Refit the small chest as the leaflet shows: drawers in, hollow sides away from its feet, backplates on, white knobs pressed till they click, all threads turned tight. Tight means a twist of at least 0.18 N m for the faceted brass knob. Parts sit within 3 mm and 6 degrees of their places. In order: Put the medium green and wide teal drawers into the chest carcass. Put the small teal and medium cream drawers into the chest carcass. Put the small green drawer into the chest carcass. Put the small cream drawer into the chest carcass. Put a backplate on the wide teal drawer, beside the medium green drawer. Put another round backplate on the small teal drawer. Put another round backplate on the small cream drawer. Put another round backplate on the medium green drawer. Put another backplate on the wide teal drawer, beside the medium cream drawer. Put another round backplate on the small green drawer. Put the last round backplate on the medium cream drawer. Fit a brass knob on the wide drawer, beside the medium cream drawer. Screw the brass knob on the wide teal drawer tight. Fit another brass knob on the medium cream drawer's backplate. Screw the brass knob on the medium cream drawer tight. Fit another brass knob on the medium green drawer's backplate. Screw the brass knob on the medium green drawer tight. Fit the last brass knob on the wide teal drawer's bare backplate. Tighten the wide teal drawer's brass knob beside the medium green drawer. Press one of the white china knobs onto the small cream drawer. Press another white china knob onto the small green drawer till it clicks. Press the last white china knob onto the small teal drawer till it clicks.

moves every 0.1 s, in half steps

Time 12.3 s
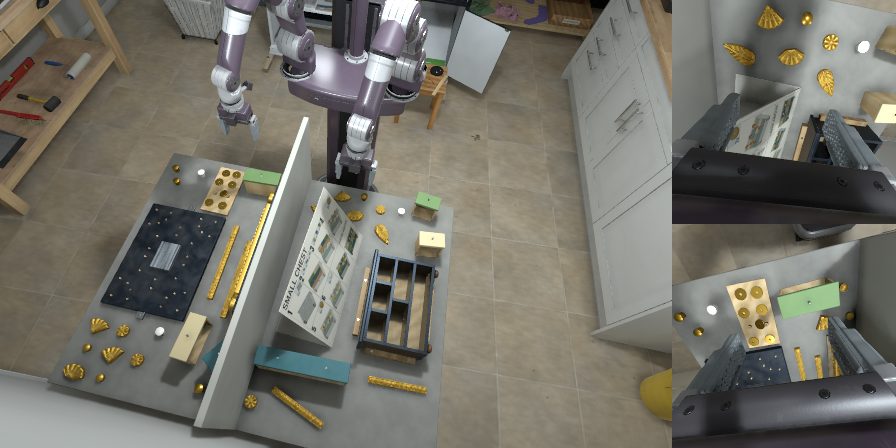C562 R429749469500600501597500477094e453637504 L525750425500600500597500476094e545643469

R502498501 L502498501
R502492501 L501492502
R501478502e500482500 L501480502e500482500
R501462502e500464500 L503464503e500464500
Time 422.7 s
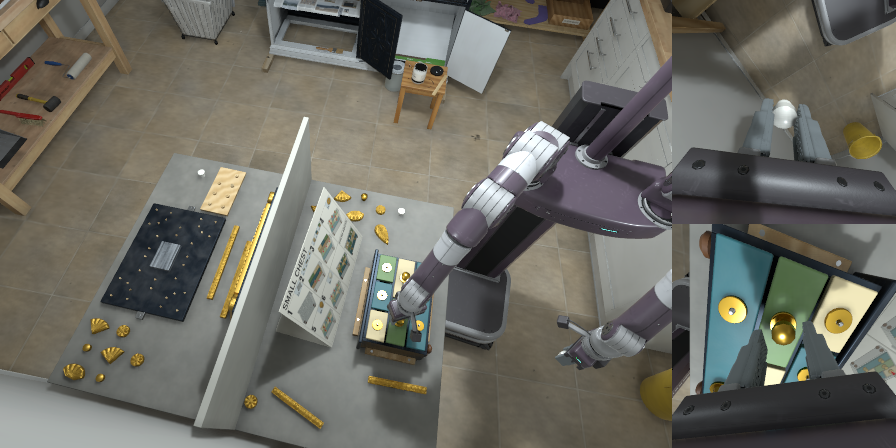C562 R559785324500600500405500469042e591676357 L667770292500600500579500561026e692658329

R485442554500462500500
R477450580500446500500
R471466599502434499500
R470482608503428501500
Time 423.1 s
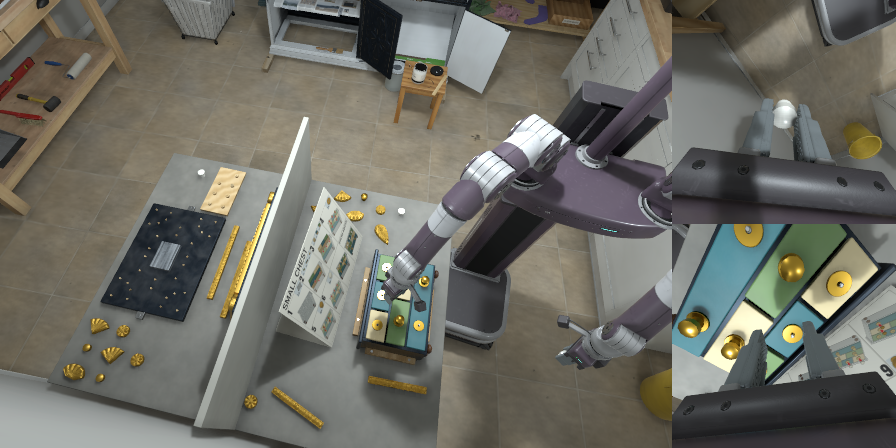C562 R553776341501600499425500434042e588664367 L667770293500600500579500561026e692658329

R470492610503426501500
R473502611503430501500
R476508614502434499500
R480514613502440499500
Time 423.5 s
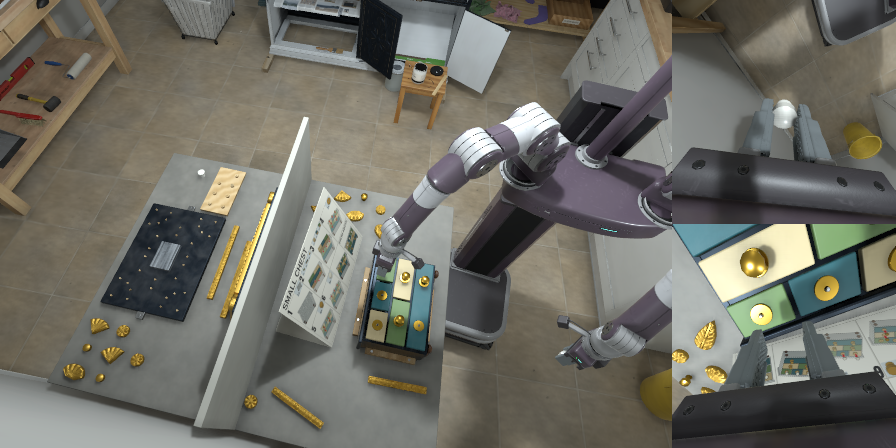C562 R547777363501600499465500406042e582661379 L667770292500600500579500561026e692658328

R484520613503446501500
R488524612501456502500
R492528613503464501500
R494532612503472501500
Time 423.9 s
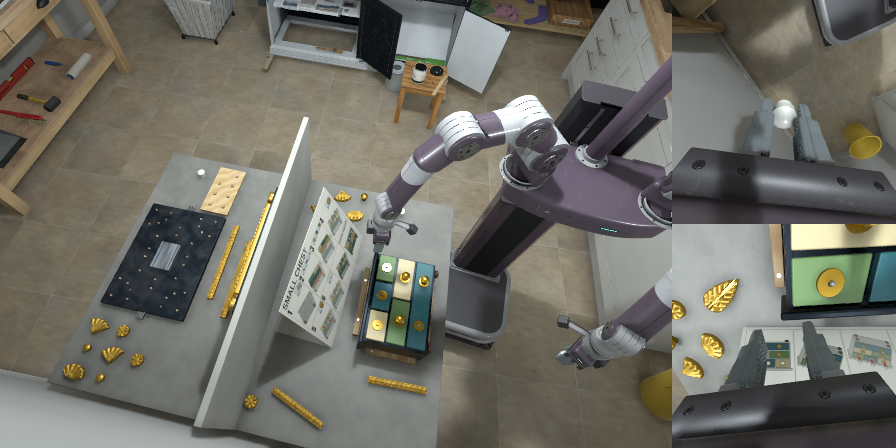C562 R545783386501600500495500400042e577663393 L667770293500600499579500561026e692658328

R494534612503480501500
R494536612502486499500
R494536612502488499500
R494536612501490502500
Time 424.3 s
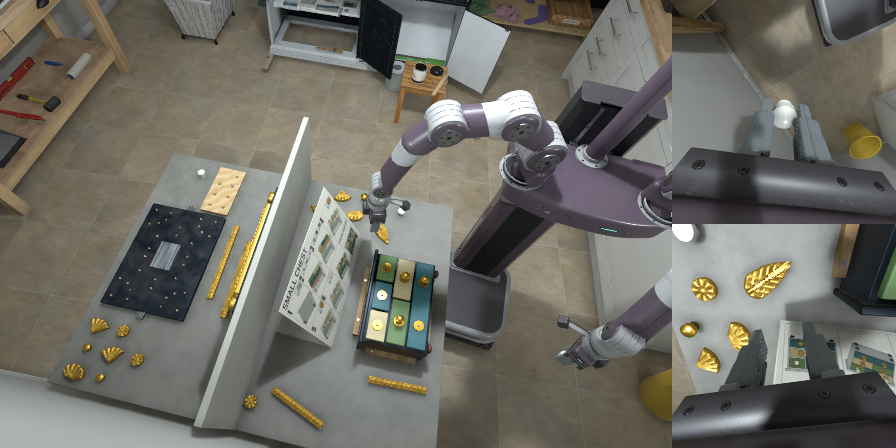C562 R543790409501600499505499400042e572668408 L667770293500600499579500561026e692658328

R494536610501492502500
R494536610503496501500
R494538610503496501500
R494540610
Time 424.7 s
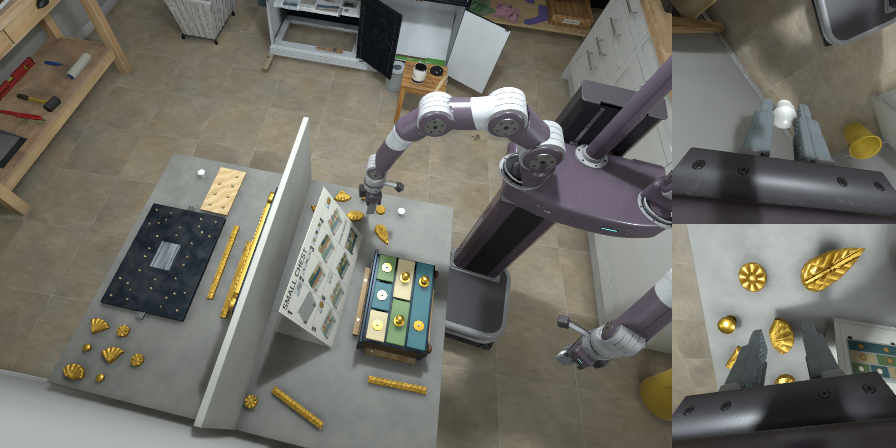C562 R541798431501600499509499400042e571676424 L667770293500600499579500561026e693658328

R492540611503498501500
R494540599
R495540582
R499532558
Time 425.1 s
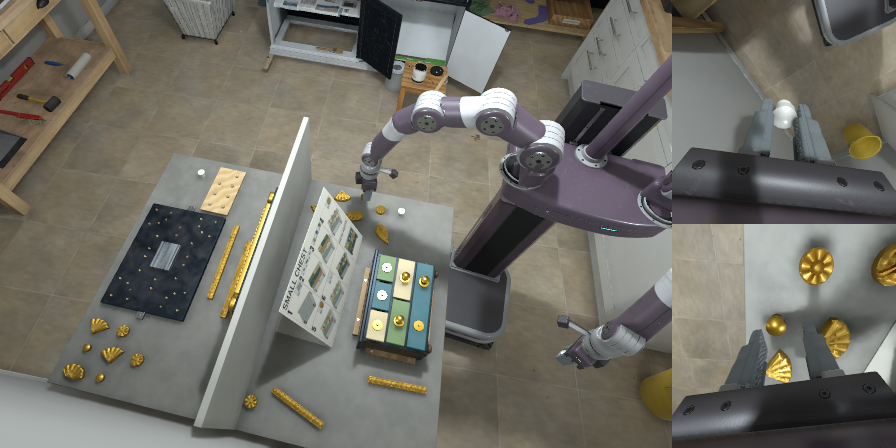C562 R539807449501600499509499400042e572687437 L667770293500600499579500561026e693658328

R499516528
R501502508
hold
hold
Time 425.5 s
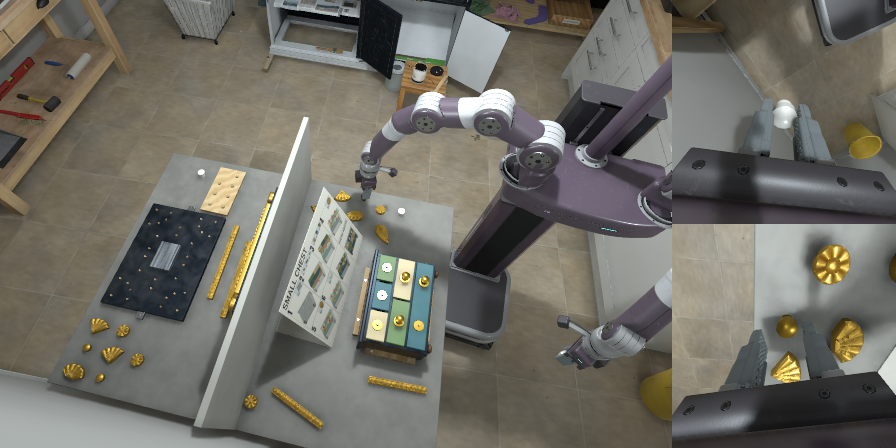C562 R539808451500600500509500400042e572690439 L667770293500600499579500561026e693658328

hold
R500504500500486500500
R501508497500472500500
R501510497500466500500
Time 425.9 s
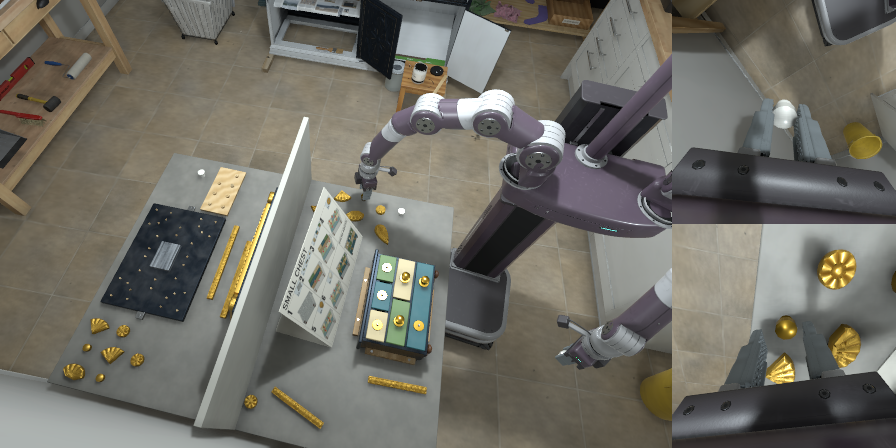C562 R539809451501600500519500402042e572691438 L667770293500600499579500561026e692658328

R501510497500466500500
R501510497500468500500
R504512499500474500500
R504520499500484500500
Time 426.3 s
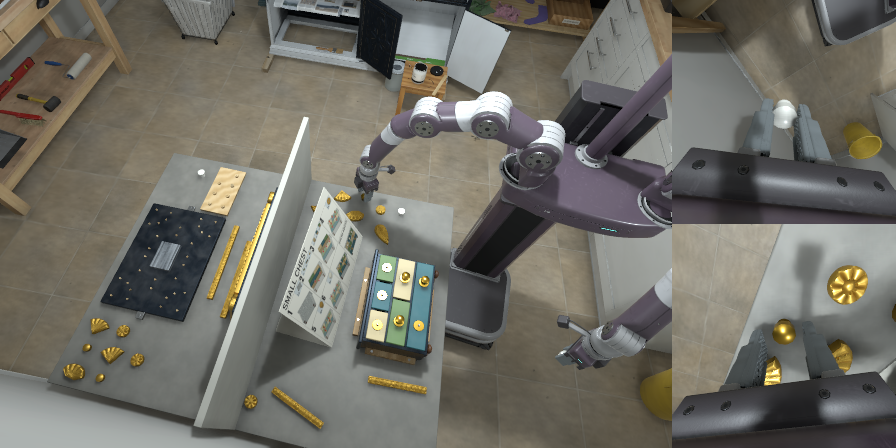C562 R539812450501600500542500409042e572694438 L667770293500600499579500561026e693658328

R503526501
R501518502
hold
hold
hold
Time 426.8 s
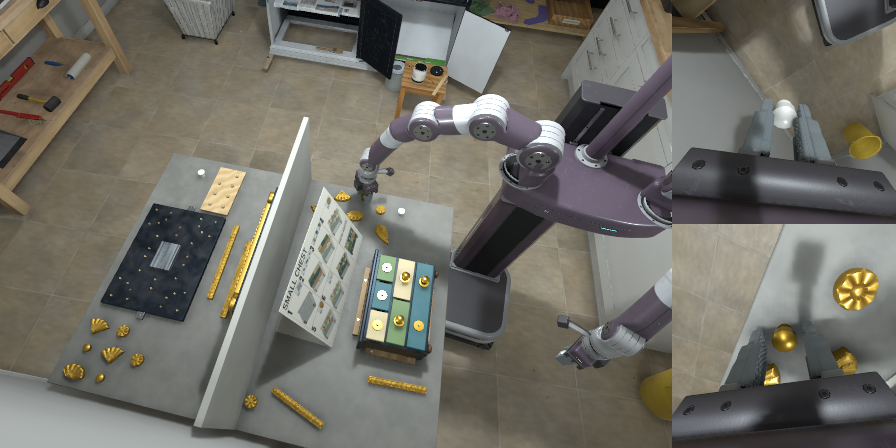C562 R539816450501600500543500410042e572698438 L667770293500600499579500561026e693658328

hold
R502498499501500502460
R502498499501500502460
R503498501500500500460
R503498501500500500490
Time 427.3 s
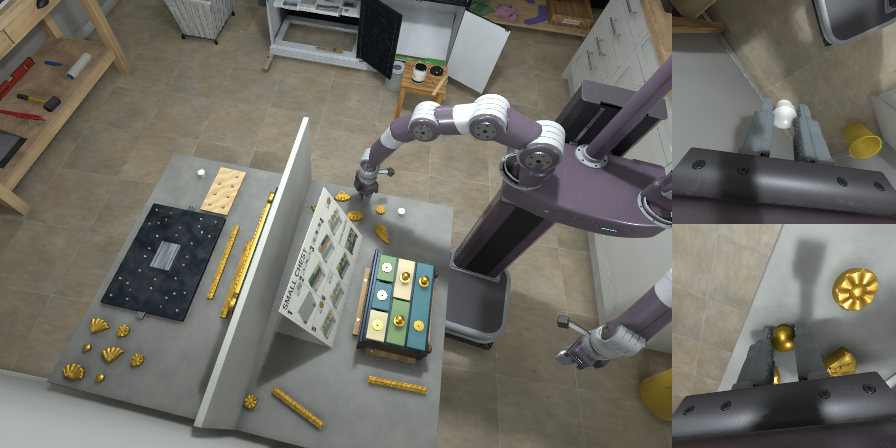C562 R539816450500600500543500410026e572697438 L667770293500600499579500561026e693658328

R503492497500496500490
R505470479500480500490
R508448457500460500500
R513434432500440500500
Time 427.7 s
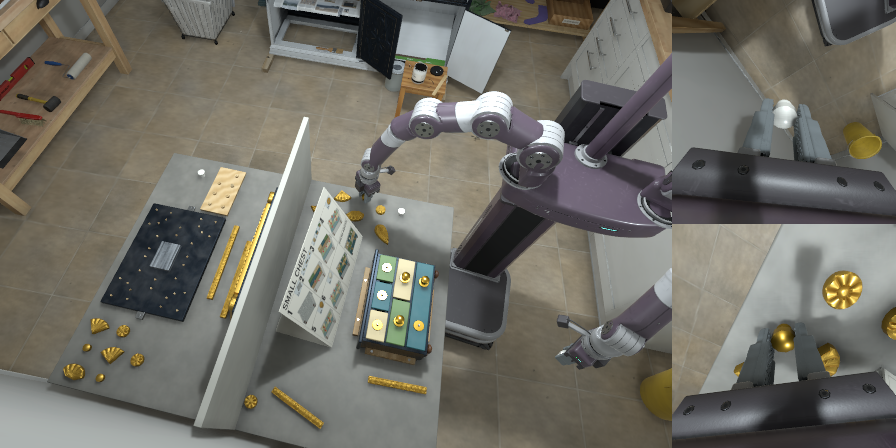C562 R540810446500600501555501417026e571691435 L667770293500600499579500561026e693658328

R517434414499424498500
R518436405499416498500
R519440402497416499500
R521444402497416499500
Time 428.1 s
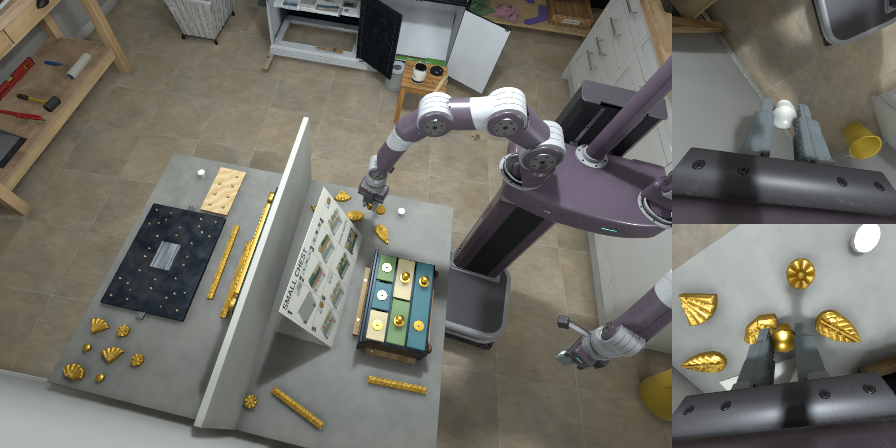C562 R543797427500600501592501460026e571676423 L667770292500600499579500561026e692658328

R525446400497416499500
R527446400500420500500
R530448398500422500500
R533452400499426498500
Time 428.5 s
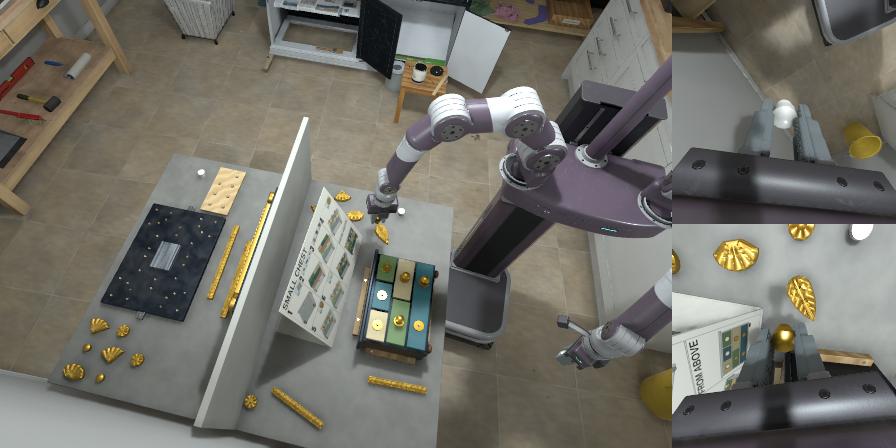C562 R548787407499600501599501517026e575664408 L667770293500600499579500561026e692658328

R537454398497430499500
R541458399497436499500
R544464400497440499500
R546470400499442498500
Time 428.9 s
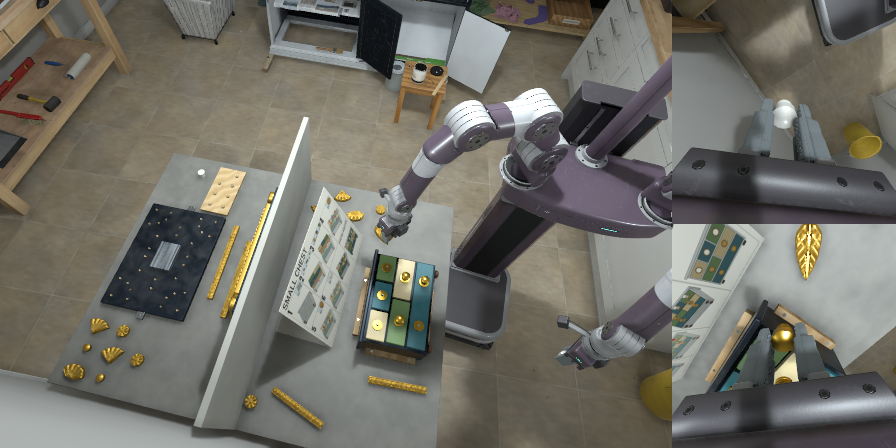C562 R555778386500600500580500560026e581656394 L667770293500600499579500561026e692658328

R547474397500442500500
R546480393498440501500
R545486391497436499500
R540492391497432499500
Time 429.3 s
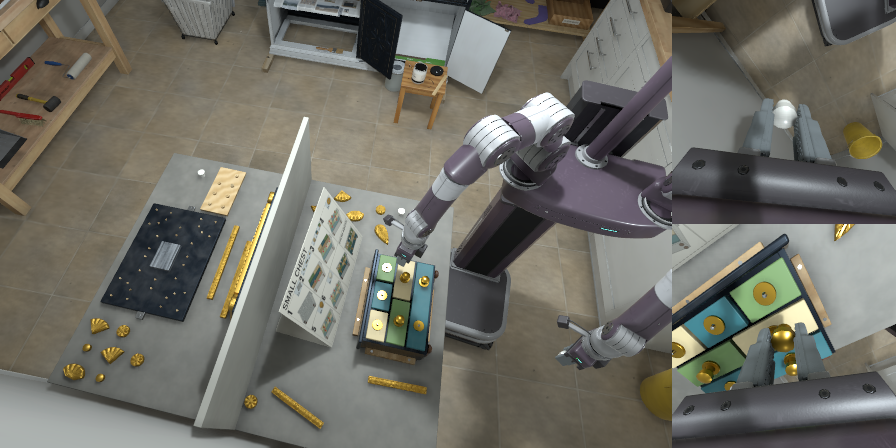C562 R564775364500600500548500588026e589653379 L667770292500600499579500561026e692658328

R535496388500426500500
R532500390500420500500
R529500388498416501500
R529504388497416499500
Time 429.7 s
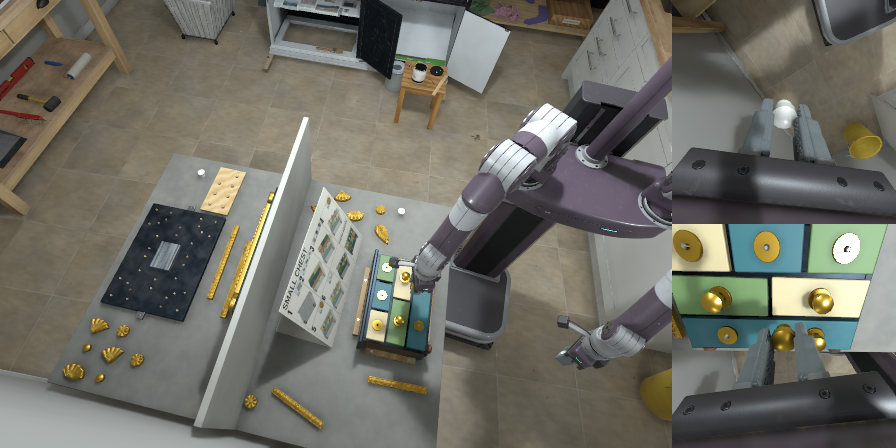C562 R570775341499600501493499600026e596657366 L667770292500600499579500561026e692658328

R525508390497416499500
R522516404498424501500
R516520425498440501500
R510514456498464501500
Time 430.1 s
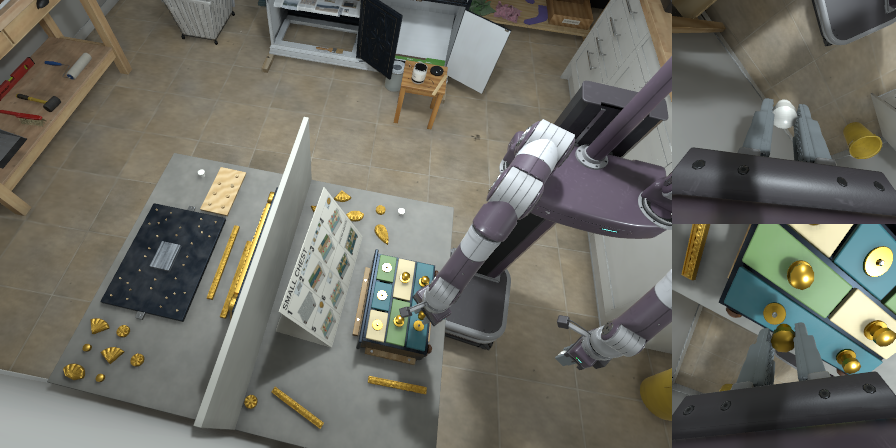C562 R574778321500600501444499583026e600665355 L667770292500600499579500561026e692658329

hold
hold
hold
R501518502
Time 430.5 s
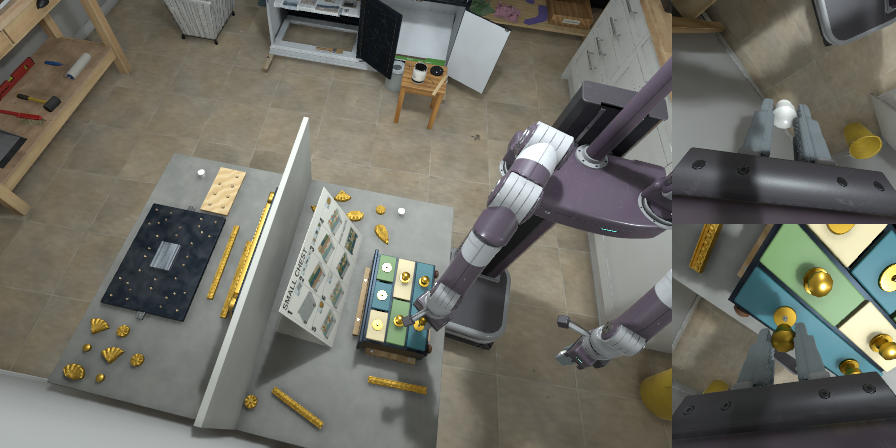C562 R575779320500600500439500579026e600666354 L667770293500600499579500561026e692658329

R499538503
R499538503
R501520502
R503510503
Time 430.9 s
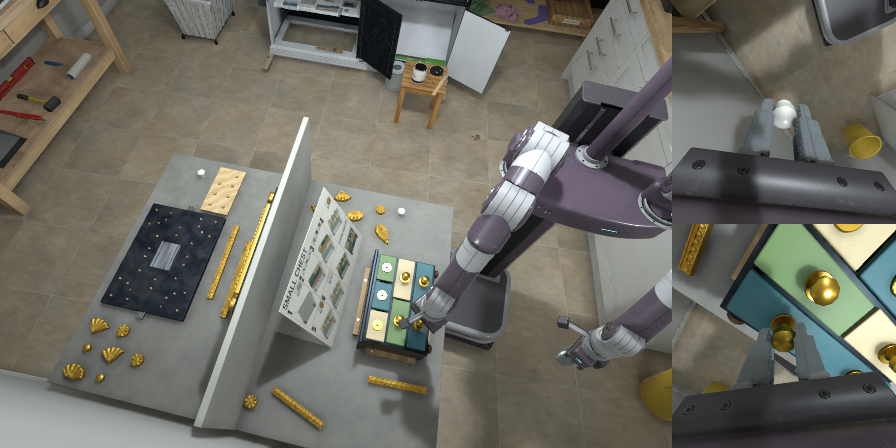C562 R574786320500600500439500579026e599672353 L667770292500600500579500561026e692658328

R503508503
R503510501
R503510501500508500500
R503506501500546500500
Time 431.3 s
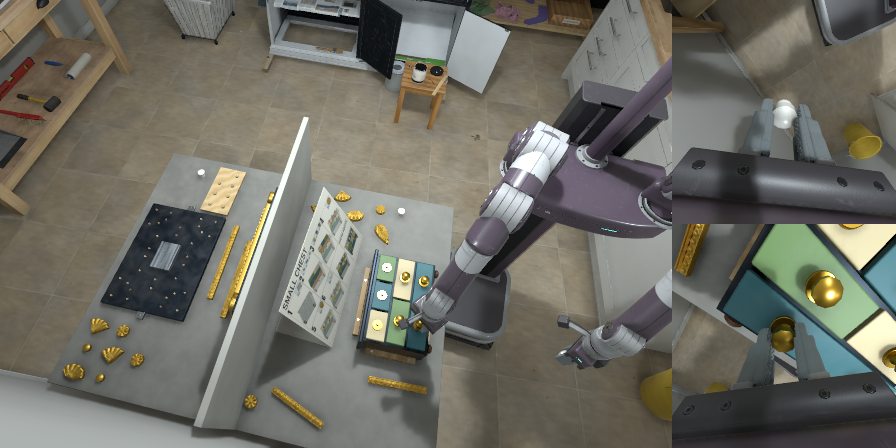C562 R574788320500600500440500580026e598674353 L667770293500600499579500561026e692658329

R503504501500588500500
R503504501500610500500
R503504501499614498500
R501504502499616498500
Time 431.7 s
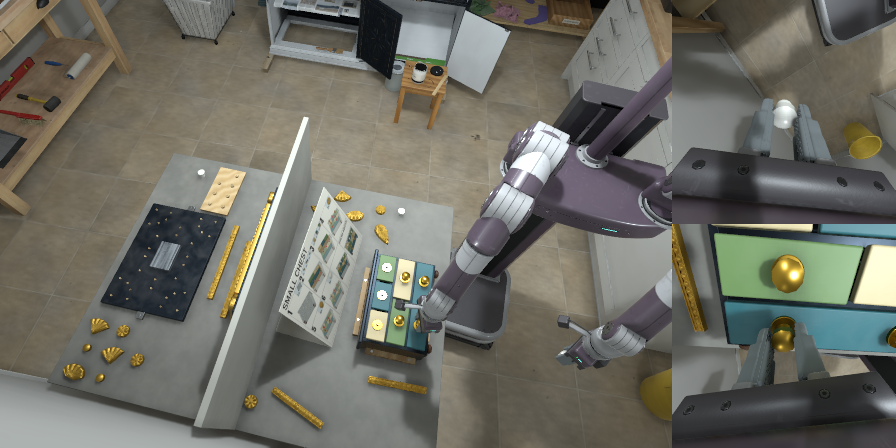C562 R574788320500600500507500600026e599674353 L668770293500600499579500561026e692658328

R501504502499616498500
R501504504500616500500
R501504504500616500500
R501504504499616498500
